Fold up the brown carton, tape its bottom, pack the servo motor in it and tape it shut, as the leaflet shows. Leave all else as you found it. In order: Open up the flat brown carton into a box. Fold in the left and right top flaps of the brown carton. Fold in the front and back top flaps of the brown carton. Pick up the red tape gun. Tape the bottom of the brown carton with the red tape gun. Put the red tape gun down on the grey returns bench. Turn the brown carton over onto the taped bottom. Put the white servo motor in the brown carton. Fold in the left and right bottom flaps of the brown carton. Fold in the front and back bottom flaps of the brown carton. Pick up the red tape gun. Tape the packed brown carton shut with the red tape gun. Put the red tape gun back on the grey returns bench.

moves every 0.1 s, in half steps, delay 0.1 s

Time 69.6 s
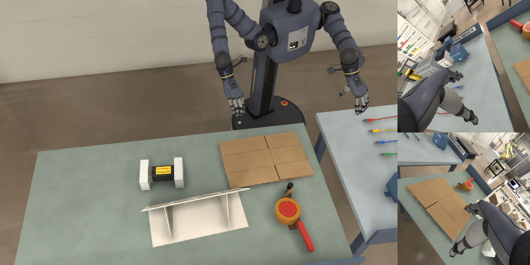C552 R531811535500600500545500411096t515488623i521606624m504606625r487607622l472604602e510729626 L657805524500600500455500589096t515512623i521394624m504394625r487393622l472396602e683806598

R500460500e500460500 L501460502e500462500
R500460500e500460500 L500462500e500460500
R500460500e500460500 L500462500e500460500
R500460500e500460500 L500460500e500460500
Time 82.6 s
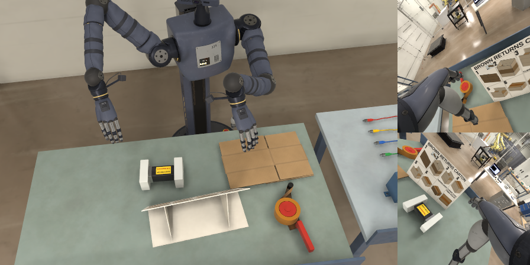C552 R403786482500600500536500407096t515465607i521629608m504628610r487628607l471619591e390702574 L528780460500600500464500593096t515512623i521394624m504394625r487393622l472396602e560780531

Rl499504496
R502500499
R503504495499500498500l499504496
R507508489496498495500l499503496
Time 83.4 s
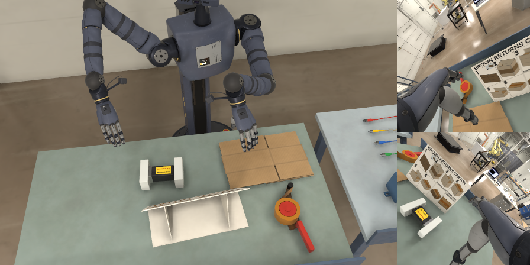C552 R406789478506600494538493408096t515464607i521630607m504631608r487631605l469625583e385707571 L528780460500600500464500593096t515512623i521394624m504394625r487393622l472396602e561780531

R526528466484498487500e467536472 L500500500
R530532461483498485500e462548472
R533534458483498485500e460556466
R537538457483500485500
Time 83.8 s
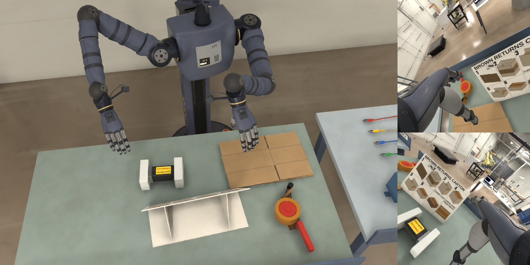C552 R411795470514598485539480410096t515464607i521630607m504631608r487631605l469625583e379714566 L528780460500600500464500593096t515512623i521394624m504394625r487393622l472396602e561780531

R543540455482504484500
R547542457482506484500
R550546457483508485500
R557550459487508487500e477588446
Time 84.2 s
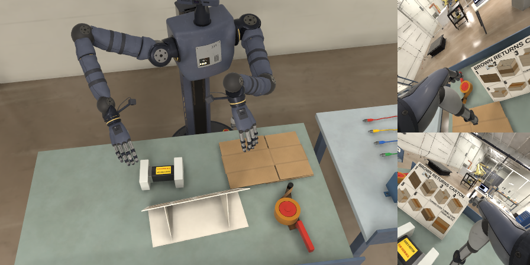C552 R421803460525593472533464413096t515464607i521630607m504631608r487631605l469625583e371729557 L528780460500600500464500593096t515512623i521394624m504394625r487393622l472396602e560780531

R561552464490510488500e483596447 L503500500
R562556468491512489500e488600450
R566556473494516489500e500606446 L500500500
R568554476497518493500
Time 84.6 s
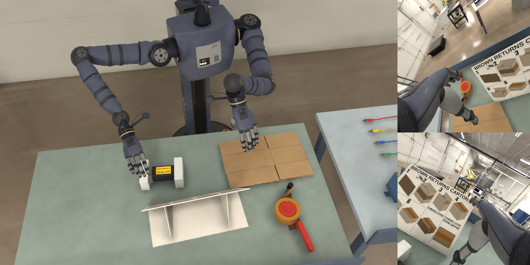C552 R436817450532587461521454414096t515464607i521630607m504631608r487631605l469625583e367756542 L528780460500600500464500593096t515512623i521394624m504394625r487393622l472396602e561780531

R573552482501520494500
R575550488505520496500 L501500502
R578548499507520499500e538600449
R580546510510518500500e547588450
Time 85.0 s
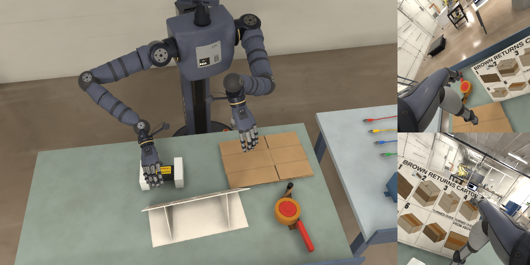C552 R452828447529586459506455411096t515464607i521630607m504631608r487631605l469625583e373779530 L528780460500600500464500593096t515512623i521394624m504394625r487393622l472396602e561780531

R583542518513514503500e556586452
R584542528517512505500
R589536537519508508500
R586528543519504511500
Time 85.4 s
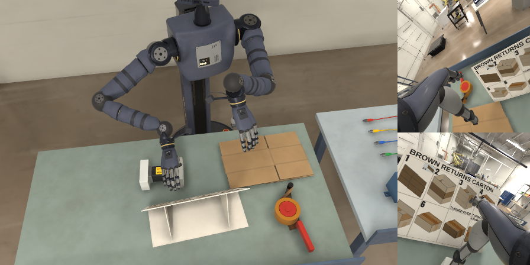C552 R468837451524590464497464407096t515464607i521630607m504631608r487631605l469625583e383793523 L528780460500600500464500593096t515512623i521394624m504394625r487393622l472396602e561780531

R581522550519502511500e575564468
R575518555519500511500e575558475 L500498500
R572512558519498511500e575548478
R566506557517496512500e573540479
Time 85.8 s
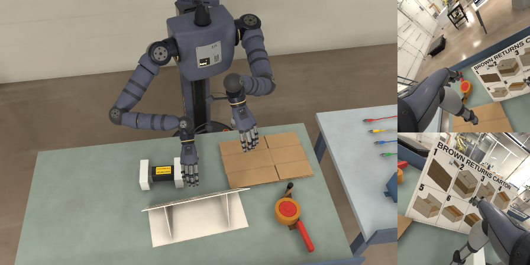C552 R486843462517596478498478403096t515464607i521630607m504631608r487631605l469625583e399807516 L528780460500600500463500593096t515512623i521394624m504394625r487393622l472396602e561780531

R558502556516494513500e570534482
R551498554516492513500e564528487
R545496549514492512500e559522491
R538494544512494508500e552516491
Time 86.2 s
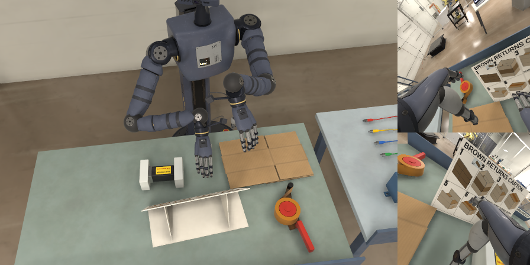C552 R499844475508599491504490401096t515464607i521630607m504631608r487631605l469625583e415815512 L528780460500600500464500593096t515512623i521394624m504394625r487393622l472396602e560780531

R530494540509494508500e543514493
R524494532506494508500e536510497
R517494525505494506500e527506499
R511496517505496503500
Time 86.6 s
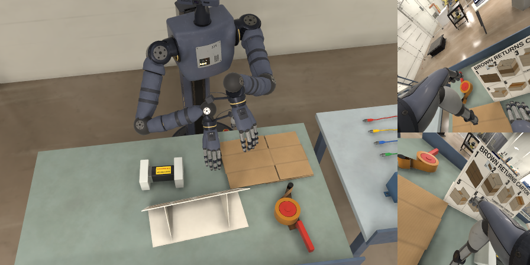C552 R506842485501600498509498400096t515464607i521630607m504631608r487631605l469625583e426819511 L528780460500600500464500593096t515512623i521394624m504394625r487393622l472396602e560780531

R506498508
hold
hold
Rt500501501i500497502m500498501r500498502l500499501 L536522520500502500500t500499500i500501500m500502500r500502500l500501501e551518513
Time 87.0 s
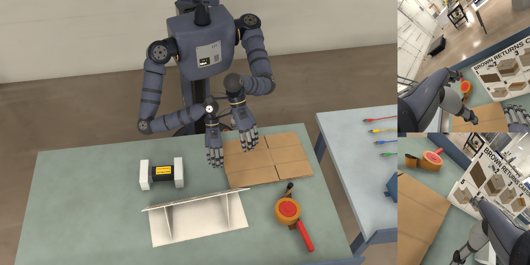C552 R507842486500600500511500401096t515464607i521630607m504631608r487631605l469625583e428819510 L528780460500600500464500593096t515512623i521394624m504394625r487393622l472396602e561780531

Rt500508507i500489509m500489508r500489509l502492509 L573544536t500490501i500510501m500510500r500510500l500507504e603528530
Rt500512510i500487510m500488510r500487510l503491510 L591554543500502500500t500488501i500513501m500512500r500512500l500508504e622524543
Rt500511508i500487509m500488509r500487509l502493508 L589554544501504502500t500485501i500513501m500512500r500512500l501508504e618512551
Rt500508505i500487508m500488508r500488508l501491508 L585554545501504502500t500495500i500502500m500501500l501506502e613508561
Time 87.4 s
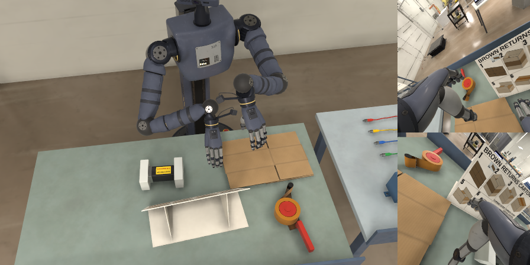C552 R508842486500600500510500401096t515473614i521619616m504620617r487620614l471617592e428819510 L543789467500600499465501594081t515502624i521406625m504404625r488404622l472403606e585785540

Ri500489507m500488507r500488507l500489509 L581552543t500488501i500506501m500503500r500506500l500506503e595518564
Rt500503502i500489506m500488505r500488504l500489508 L582552542500504500500t500497500i500502500m500504500r500503500l499500500
Rt500503502i500487503m500488502r500488502l500491506 L584554540t500498500i500503500r500504500l500503501
Rt500505503i500488502m500489501r500488500l501490506 L585552542503504500500i500501499m500505500r500502500
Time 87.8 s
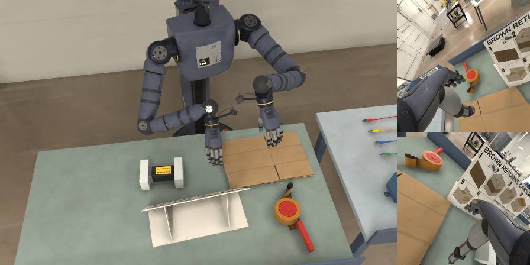C552 R507842486500600500510500401096t515479618i521607624m504607624r487606621l472607601e427819510 L559799475500600499468501595067t515492625i521411626m504408625r488410622l472408608e600789551

Rt500508504i500489500m500487500r500487500 L585552542t500493500i500502500m500502500
Rt500511505i500490500m500487501r500489500l500492504 L584552543500502500500t501477498i500510500m500506500
Rt500512503i500496500m500495500r500494500l500493503 L582552542500504500500t500496500i500503500m500502500
Rt500511502i500496500m500496500r500497500l500493503 L581552540t500508500i500498500m499500500
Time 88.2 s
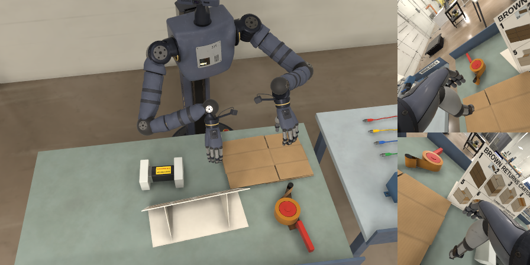C552 R507842486500600500510500401089t515487623i521591625m504591625r488590621l472596607e427819510 L577811485500600500470500595056t515485625i521415626m504413625r488412622l473410609e612796569

Rt500509500l500496501 L584552540500502500500m500498500
Rt500511500 L584552540500504500500
Rt500509501i500495500m500497500 L584552543
Rt500502500i500499500m500499500 L582552542500502500500
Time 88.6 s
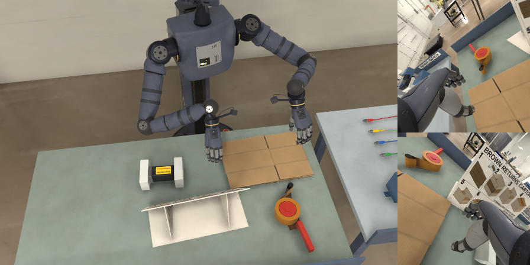C552 R507842486500600500510500401069t515503625i521587625m504587625r488588621l472589609e427819510 L598824495500600500473500596064t515492625i521413626m504413625r488412622l473411609e622799593

Rt500504500i500498500m500499500 L582552542500504500500
Rt501516499i500493500m500496500 L581554540
R498506501t500500499i500501500m500501500 L576558537500502500500
R498540501t500497500i500504500 L553576527
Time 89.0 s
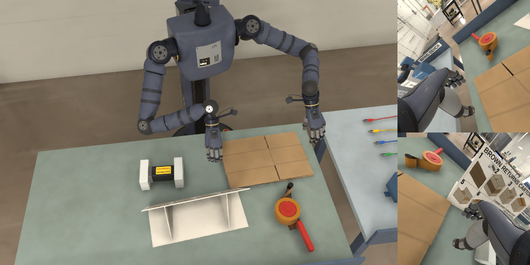C552 R507842486500600500510500401059t515510625i521583626m504585625r488588621l472590609e427819510 L614835503500600500475500597064t515493625i521413626m504413625r488412622l473411609e624798605

R500574500498500501500 L527596514
R499590498 L509606505
R499586498 L501598502
R498552501e492508512 L498560501
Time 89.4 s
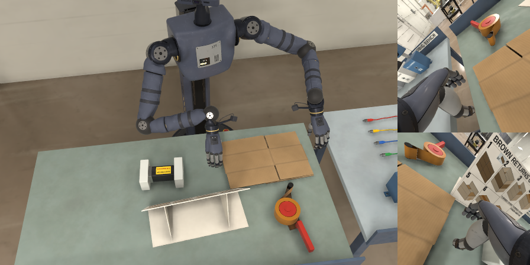C552 R507856486500600500511500401065t515507625i521587626m504587625r488588621l472590609e425823515 L622855507500600500476500597064t515493625i521413626m504413625r488412622l473411609e623801610

R501516502 L498518501
L501500502
hold
R498498501 L499498498
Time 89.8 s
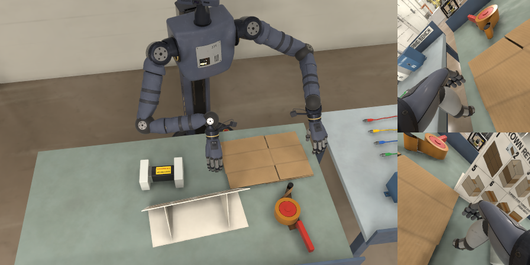C552 R507862486500600500511500401065t515507625i521587626m504587625r488588621l472590609e424824516 L622862507500600500475500597064t515493625i521413626m504413625r488412622l473411609e621804610

Re498480481
R500500500e496460463
Re498452456 L500500500
Re500450459
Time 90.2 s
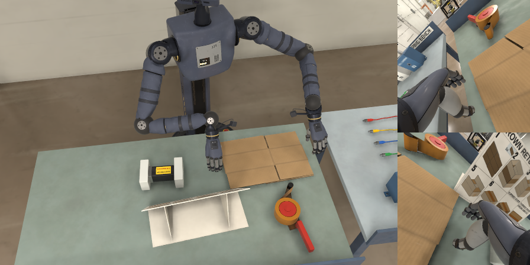C552 R507862486500600499511499401065t515507625i521587626m504587625r488588621l472590609e424820512 L622862507500600500475500597064t515493625i521413626m504413625r488412622l473411609e621804610

Re501450460
Re504450463
Re504462473
hold
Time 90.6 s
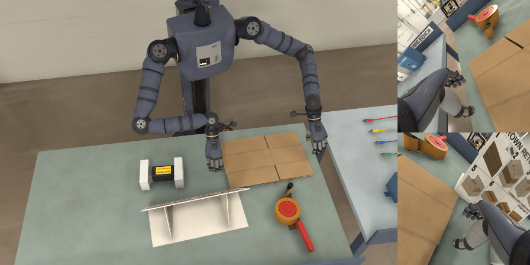C552 R507862486500600499511499401065t515507625i521587626m504587625r488588621l472590609e424809504 L622862507500600500475500597064t515493625i521413626m504413625r488412622l473411609e621804610

hold
hold
R510528502 L497530497500502500500
R517556505500502500500 L492558493
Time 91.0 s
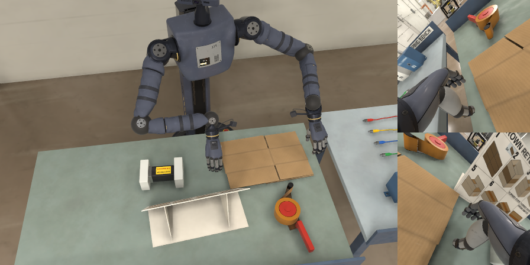C552 R507862486500600500511500401065t515507625i521587626m504587625r488588621l472590609e424807502 L622862507500600500475500597064t515493625i521413626m504413625r488412622l473411609e621804610

R519546505 L491548495
R517520502 L490520498
R514506504 L486506498
R511500504 L483500498
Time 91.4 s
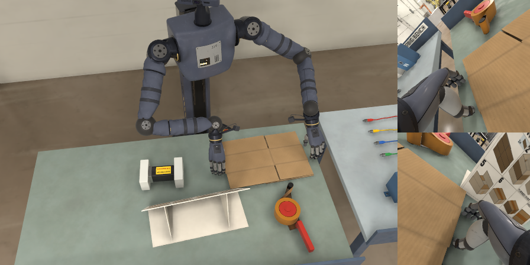C552 R511871487500600500510500400065t515507625i521587626m504587625r488588621l472590609e429811504 L620871506500600500476500597064t515493625i521413626m504413625r488412622l473411609e619809608

R511500501e513496494 L486500498
R511498501 L490500498
R511486501 L492502499
R511474501t502504500i501498500m500498500 L492500499
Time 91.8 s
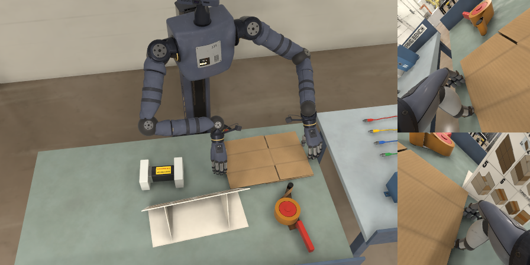C552 R513871488499600500509500400065t513507625i520587625m504587625r488588621l472590609e431811503 L618871505500600500476500597064t513493625i520413626m504413625r488412622l473411609e618810608

R513468503t503509500i501495500m500497500 Lt502501500
R514466504t503510500i501494500 L494502499t503501500
R517468505t504507500i502496500m500499500 L493502498t504501500i502501499
R517470505t504502500i502497500m500501500 Li503501499
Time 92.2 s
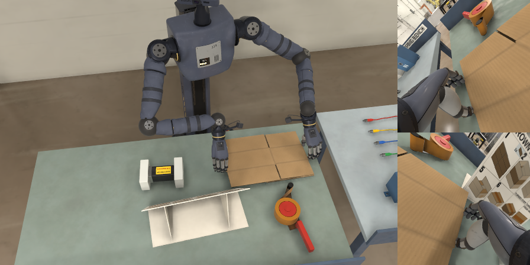C552 R515865488499600499509499400057t511513624i519586625m504584625r488588621l472590609e433810502 L618871505501600500476500597065t512493624i519413626m504413625r488412622l473411609e618810608

R517476505t504499500i502498500 Lt505501500
R519480505t504498500i502499500 L489502499t506501500
R519484505t504498500m500501500 Li504500501
R518484506t505498500 Lt507501500
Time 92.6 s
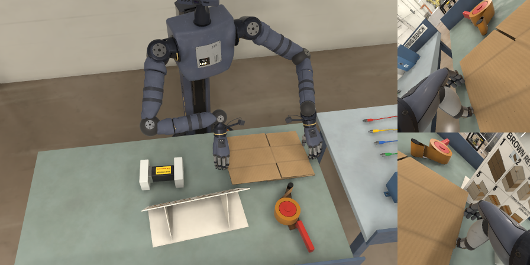C552 R516861488499600499508499400059t510511624i518586625m504585625r488588621l472590609e434809501 L618871506501600500475500597065t512493624i519413624m504413625r488412622l473411609e618810608

R515474506 L490502498
R514464504t506498500e506482488 L492504499t508501500i505501500
R514458504i504500500 L493504498
R515456506t505498501m500501500 Lt508501500
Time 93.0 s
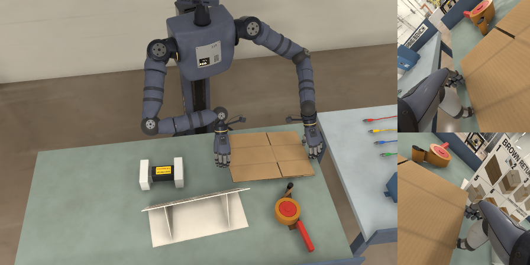C552 R517855488499600499508499400060t510510624i518586625m504586625r488588621l472590609e435807500 L619871506501600500475500597065t513493624i520413625m504413625r488412622l473411609e618809608

R502452506t505498501 L470504498498502507500t507501501i504501501
R489448506500498500500 L446502497497502513500t507501501
R492448509496498508500 L432502496498502520500
R502452512491496518500 L427502495496504527500
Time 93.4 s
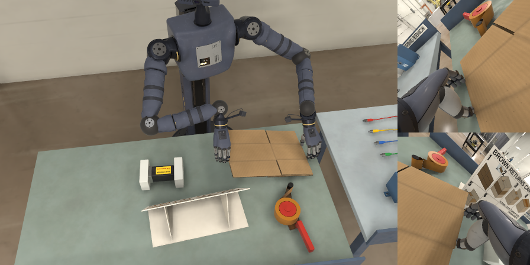C552 R515844488497600498508499400061t509510624i518587625m504587625r488588621l472590609e436802497 L614871506496600499475500597065t514493624i521413626m504413625r488412622l473411609e618810609

R515458516489494522500e555470482 L425500493492504535500t509501500
R525464518489494522500t508497501e564452477 L423498493491504540500t508501500i505499500
R518472516488494523500t507500501i504496501m500496500r500490500l500492501e566416470 L428496496493504539500t503495500i502502500m500501500
R507476512488496523500t503499500i501499500m500499500r500500501l501500500e557394469 L443496500494502538500t499490500i498504500m500503500
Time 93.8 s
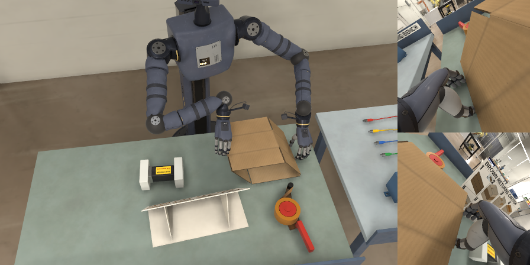C552 R515835491483598491510493401062t512509624i520587625m504587625r488588621l472590609e445796494 L601870505476597495476499597065t517494625i523413626m504413625r488412622l473411609e617812610

R506484511489498522500t503499500m500501500r500502500e559400481 L445494498494500538500i499504500m500502500
R508490509489498522500l500504500e565416494 L448492499494500538500t501496500
R508496509489496522500e561434502 L450492499493500539500t501501500i501501500m500499500
R504502512491496520500e559448509 L450494499494500538500t501503500
